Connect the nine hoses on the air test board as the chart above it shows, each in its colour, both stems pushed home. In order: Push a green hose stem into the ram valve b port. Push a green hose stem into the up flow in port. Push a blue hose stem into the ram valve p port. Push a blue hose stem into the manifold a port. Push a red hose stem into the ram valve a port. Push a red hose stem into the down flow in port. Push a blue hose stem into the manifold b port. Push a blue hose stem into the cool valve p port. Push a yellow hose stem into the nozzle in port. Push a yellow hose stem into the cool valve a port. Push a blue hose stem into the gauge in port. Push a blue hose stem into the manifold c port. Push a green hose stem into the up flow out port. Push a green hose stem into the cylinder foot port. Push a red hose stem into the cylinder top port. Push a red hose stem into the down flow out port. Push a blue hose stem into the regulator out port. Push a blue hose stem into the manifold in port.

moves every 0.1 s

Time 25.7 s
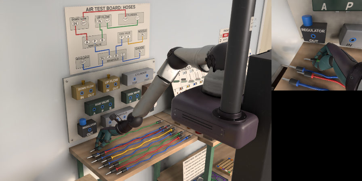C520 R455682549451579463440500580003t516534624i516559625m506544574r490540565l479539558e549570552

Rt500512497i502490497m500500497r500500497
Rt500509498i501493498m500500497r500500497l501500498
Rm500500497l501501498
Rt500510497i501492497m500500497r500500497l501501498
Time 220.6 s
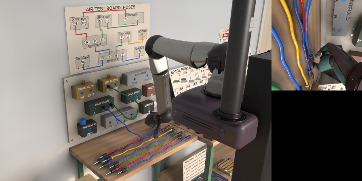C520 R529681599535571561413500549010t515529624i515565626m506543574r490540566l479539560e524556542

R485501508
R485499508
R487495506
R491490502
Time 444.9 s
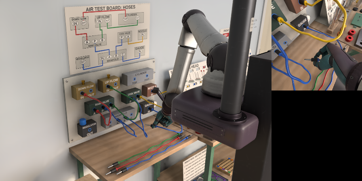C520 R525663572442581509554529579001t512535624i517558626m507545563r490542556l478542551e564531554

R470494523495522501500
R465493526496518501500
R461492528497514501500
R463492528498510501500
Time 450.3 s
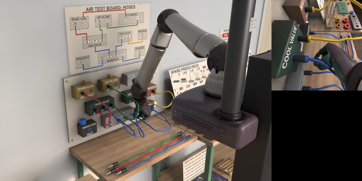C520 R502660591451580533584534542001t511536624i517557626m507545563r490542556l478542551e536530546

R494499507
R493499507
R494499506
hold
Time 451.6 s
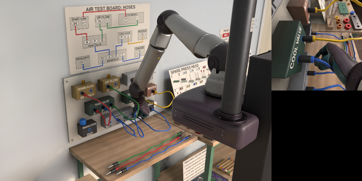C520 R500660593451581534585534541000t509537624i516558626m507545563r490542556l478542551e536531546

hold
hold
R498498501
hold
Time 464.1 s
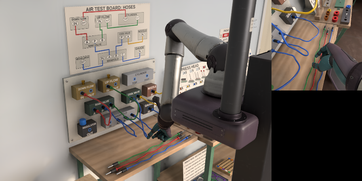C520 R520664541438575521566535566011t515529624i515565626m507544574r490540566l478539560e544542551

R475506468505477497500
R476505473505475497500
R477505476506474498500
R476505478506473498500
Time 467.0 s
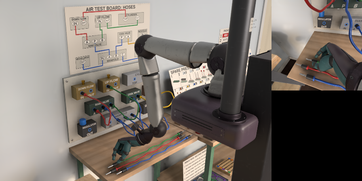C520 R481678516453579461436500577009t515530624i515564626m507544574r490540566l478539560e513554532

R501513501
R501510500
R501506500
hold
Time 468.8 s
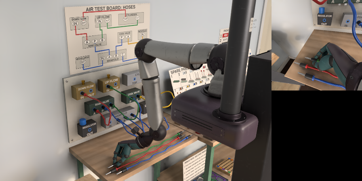C520 R481681516453579460436500577003t515534624i516558625m507544568r490540561l479539555e513558532

hold
Rm500500497r500501498l500501498
R498499498
R493498495m500500497r499501498
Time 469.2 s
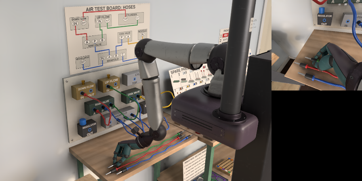C520 R480681516453579460436500577003t515533624i516558625m507544565r491541558l479540552e513558532

R484498489
R475498483m500501498r499501499l500501499e485499484
R469498478
R465499475
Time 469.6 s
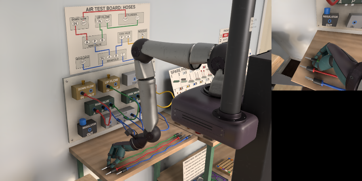C520 R473681511453579460436500577003t515533624i516558625m507545563r490542557l478541551e510557529

R465499475r500502499l500501500
R465500476
R472500480
R479500485
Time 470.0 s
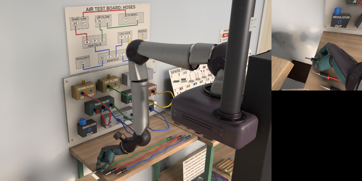C520 R462681504453579460436500577003t515533624i516558625m507545563r490543556l478542551e505557523

hold
hold
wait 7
Rt501505499i501496499
Rt500501500i500499500
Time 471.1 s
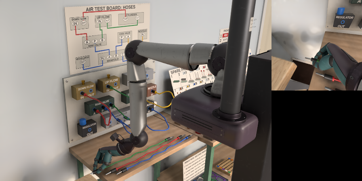C520 R460681503453579460436500577004t515533624i516558625m507545563r490543556l478542551e504557521

Rt500498500i500502500
Rt500496500i499503500
hold
Rt500498500
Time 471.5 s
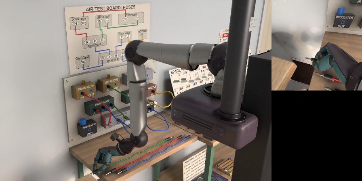C520 R460681503453579461436500577009t515530625i515561626m507545563r490543556l478542551e504557521

Rt500501500i500502500m500499505r500498503l501498502
Rt500501500m500499504r500499503l500499502
R501500500m499499508r500498506l501498505
R501500499m499500504r500499503l500499503
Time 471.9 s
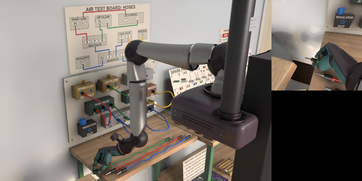C520 R460681503453579460436500577009t515530625i515563626m507544567r490542559l478541553e504557521

R500501499m499501504r500500502
Rm500500502r500500502l501499503
Rm500500502
Rm500500502r500500502
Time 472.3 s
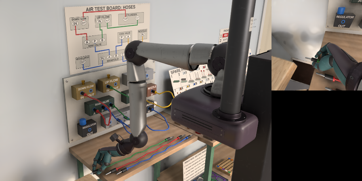C520 R460682502453579460436500577009t515530625i515563626m506544572r490541563l479539558e504558521

Rm500500502r500500502l500500502
Rr500500502
hold
Rt500506500i501494500m500500501r500499501
Rr500499501
Ri500494500
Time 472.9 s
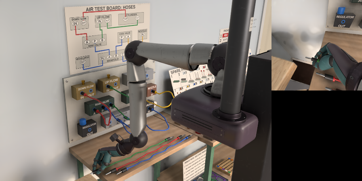C520 R460682502453579460436500577004t515533625i516560626m506544574r490540566l479539560e504558521

Rt500504499i500495499
Rt500511496i501488495m500500498r500500498l500501498
Rt501517494i503482493m500500497r500500497l501500497
Rt502519493i504481492m500500497l501500497
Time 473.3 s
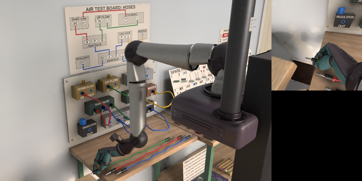C520 R460682502453579460436500577003t515534625i516558625m506544573r490540564l479539558e504558521

Rt502520493m500500497r500500497l501501497
Rm500500497r500500497l501500497
Rm500500497l500500498
Rt504519493m500500497r500500497l500500498
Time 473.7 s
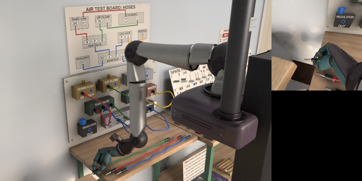C520 R460682502453579461436500577002t514535624i519558626m506544569r490540561l479539555e504558521

hold
Rt505519493m500500497r500501497l500501498
hold
Rt505519493i500481492m500500497l500501498
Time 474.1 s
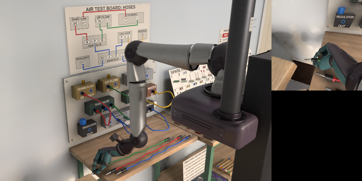C520 R460682502453579461436500577001t514535624i519558626m506544566r490541558l479540552e504558521

Rr500501498
hold
Rt505519493i502482493m500501499r499501499l500501499
hold
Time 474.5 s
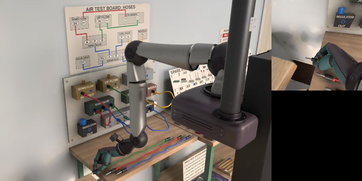C520 R460682502453579460436500577002t516534624i516558625m506544564r490542556l478541551e504558521

Rm500501499r499502499
hold
hold
R502497499
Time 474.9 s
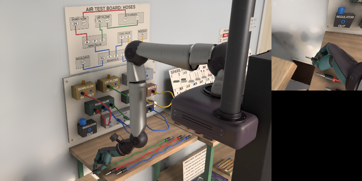C520 R460682502453579460436500577003t517534624i516558626m506545563r489543555l478542551e504558521

R503492499
R507484498
R512475498
R521466496500501500500t501519493
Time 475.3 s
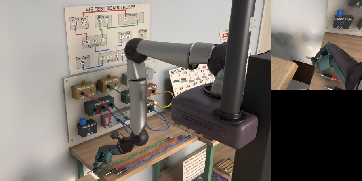C520 R461679502453579461436500577003t517534624i516558626m506545563r489543555l478542550e504554521

R529459495500502500500
R537453495500503500500
R541449496500504500500e510457506
R542446499500506500500e512453505
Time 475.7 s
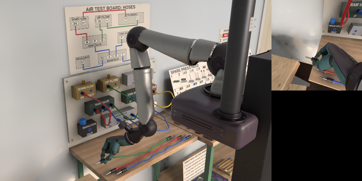C520 R471665501452579462438500579002t517534624i516558626m506545563r489543555l478542550e506543523

R541444502500508499500
R540443505499510499500
R540443508499512499500
R540445513499514499500
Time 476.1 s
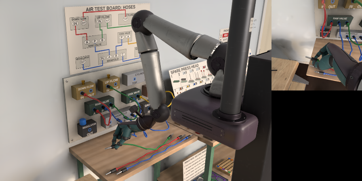C520 R481650502450580466445501583002t517535624i516558626m506545563r489543555l478542550e511527525

R541447518499517498500
R541450524499520497500
R541452527499522497500t500519493
R539457528499524497500
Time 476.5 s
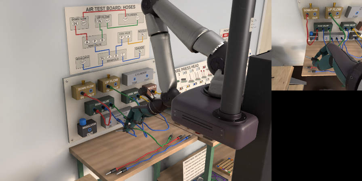C520 R495632509446581476463503593002t516535624i516558626m506545563r489543555l478542550e521511525

R536462528498525497500
R533469529498525497500
R530474529498526497500
R528478529498526498500
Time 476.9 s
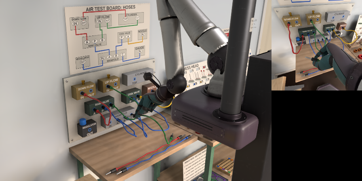C520 R505622519444582489489505599002t515535624i516559626m506545563r489543555l478542550e531496521

R526480529498526498500
R522482531497526498500
R518483534497526497500
R512485537497527497500
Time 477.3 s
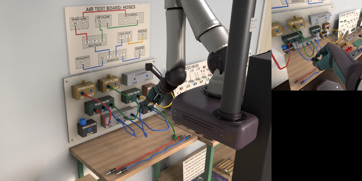C520 R512616529445583503517508598002t515535624i516559626m506545563r489543555l478542550e538487515

R507486539497527498500
R500488541497527498500
R494489542497527498500
R484490542497526499500
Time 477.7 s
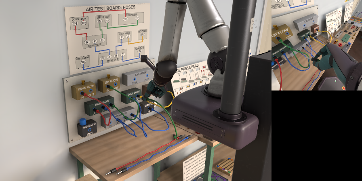C520 R513613542449585515544510589002t515535624i516559626m506545563r489543555l478542550e541481508

R474491541497526499500
R464493540497524500500
R458494539497521500500
R456496537497516500500
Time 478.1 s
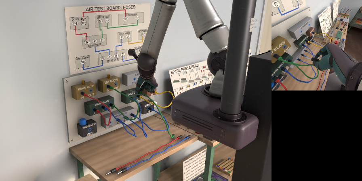C520 R503610556455586525565512575002t515535624i516559626m506545563r489543555l478542550e536482504

R457497536498512500500
R463498532498508500500
R470498528499505500500
R479499521
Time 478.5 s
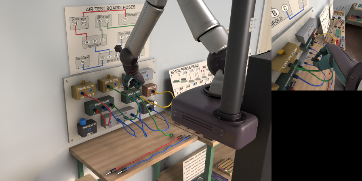C520 R490610566458586528573513567002t515535624i516559626m506545563r489543555l478542550e532487509

R487499514
R493499508
hold
hold
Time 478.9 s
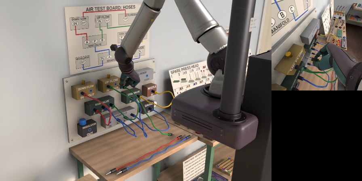C520 R486610570459586528574513566002t515535624i516559626m506545563r489543555l478542550e531489511

hold
hold
hold
hold
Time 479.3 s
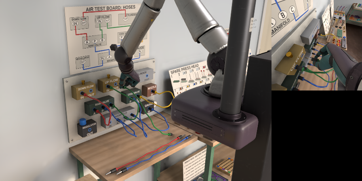C520 R486610570459586528574514566002t515535624i516559626m506545563r489543555l478542550e531489511

hold
hold
R500500501503503503500
R499501503506505505500
R496501506507506506500
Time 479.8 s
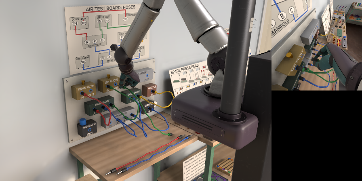C520 R486610570457585531575514565002t515535624i516559626m506545563r489543555l478542550e530489510

R494501508506505505500t503518493i503481492
R493500509
R494500508502501502500
R496499506
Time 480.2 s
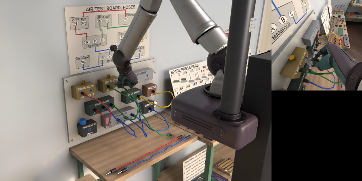C520 R484610573455581537577514563003t515534624i516558625m506545563r489543555l478542550e527491510

hold
hold
hold
hold
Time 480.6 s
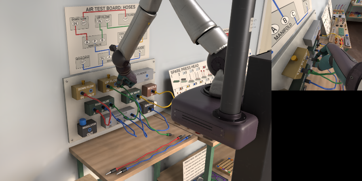C520 R483610574455581537577514563003t515534624i516558625m506545563r489543555l478542550e527492511

hold
hold
hold
hold
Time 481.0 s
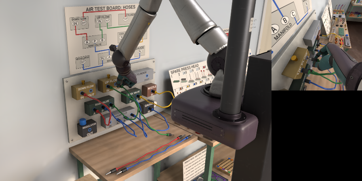C520 R483610574455581537577514563003t515534624i516558625m506545563r489543555l478542550e527492511

hold
hold
hold
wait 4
R501500501t504528488i505473487r500500501l500500501
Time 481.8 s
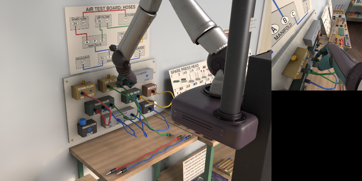C520 R483610574455581537577514563003t515534624i516558625m506545563r489543555l478542550e527492511

R499500503t505535484i507467482
R497499505t505535483i507466481
R495499507l501500500
R494498507r500500499
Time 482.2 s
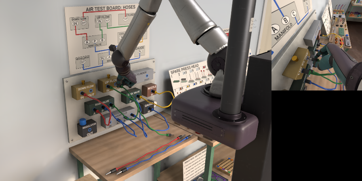C520 R482610575455581537577514563001t514535624i516558625m506545563r490543557l478542551e526492511

hold
R495499505
hold
hold
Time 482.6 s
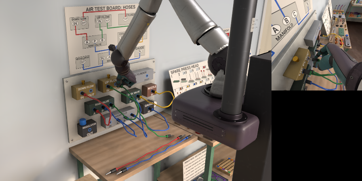C520 R482610575455581537577513562001t512536624i516558625m506545563r490543556l478542551e526493512

R496499504t509534483
hold
hold
hold
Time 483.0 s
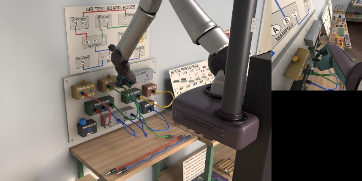C520 R482610575455581537577513562001t512536624i516558625m506545563r490543556l478542551e526493512

R495499504
hold
R494499504
Rt510534483
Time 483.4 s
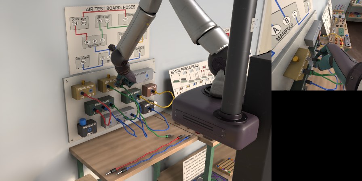C520 R482610575455581537577514562001t513536624i516558625m506545563r490543556l478542551e526493512

hold
hold
hold
hold
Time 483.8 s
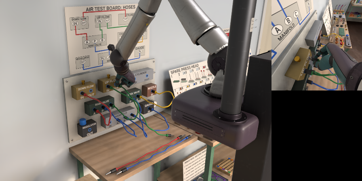C520 R481610576455581537577514562001t514536624i516558625m506545563r490543556l478542551e526493512

hold
hold
R496498503
R494498504
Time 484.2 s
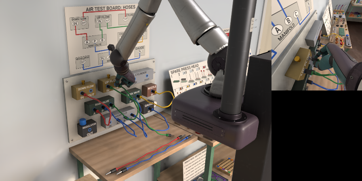C520 R481610576455581537577514562001t514536624i516558625m506545563r490543556l478542551e526493512

R492498507
R490498509
R488499511
R487499512t511534483
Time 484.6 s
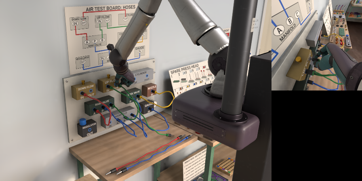C520 R480610577456581537577513562001t512536624i516558625m506545563r490543556l478542551e526494513

Rt507534483
hold
hold
hold
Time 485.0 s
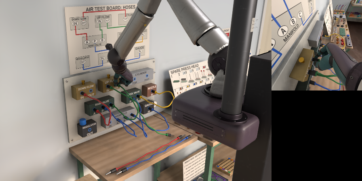C520 R478610578456581537577514562001t512536624i516558625m506545563r490543556l478542551e526495514

R495499504
Rt505523491i504476490
R496499503t501506498i501494498
R497499502t500498500i499501500
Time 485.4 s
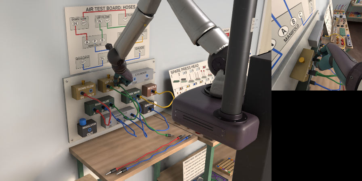C520 R478610579455581537577514562001t511536623i517559626m506545563r490543556l478542551e526495514

R499499500t501496500i498503499
R503498496t502493500i499504499m500500501r500500501l500500501
R507491492t503494500i500504499m500498504r500498504l501498503
R512484489t503496501i500503500m500497506r500499503l501498505
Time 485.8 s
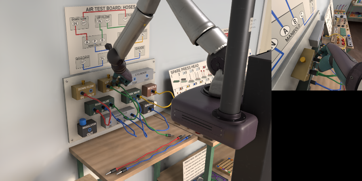C520 R478609578455581537577514563010t512530623i515564625m506545564r490542557l478541552e526494513

R518478486500499500500i500501500m500499505r500498506l500499503
R523478484499496498500t502500501m500500503r500500504l500499502
R526483484498490496500i500499500m500500502r500500504l500500502
R527490486496484493500m500500502r500500502
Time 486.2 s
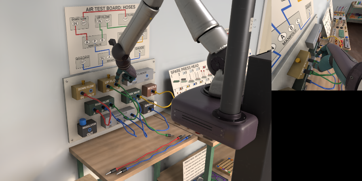C520 R483603574455582535575513565011t515528624i515566625m506543569r490541563l478539556e532487509

R527497488496479491500m500500502r500500502
R527501490495477490500m500500502l500500502
R526505491496476490500m500500502r500500502
R526508492496476490500m500500502
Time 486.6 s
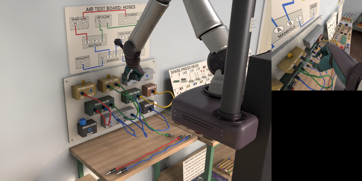C520 R491603570457588522559510580010t515529625i515565625m507543571r490541565l478540558e538482508

R525512493497476489500m500500502r500499501l501500501
R524515494498476489500
R522517494499475489500m500501502
R521519494499475489500
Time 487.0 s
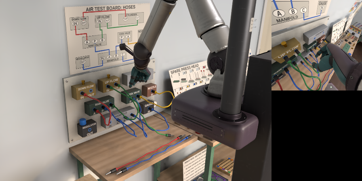C520 R498607568463593509538506592010t515529625i515565625m507543573r490540566l479540559e541482509

R520521494500475489500
R520523494501476489500
R519524495502476489500
R518525495502476489500
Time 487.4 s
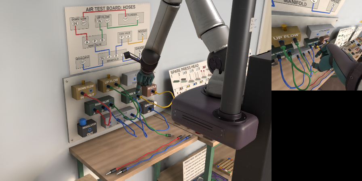C520 R505614566474596501513502599011t515529625i515565625m507544574r490540566l479540559e543484514

R517525495503476490500
R517526495504476490500
R517526494505476490500
R517527495505475490500
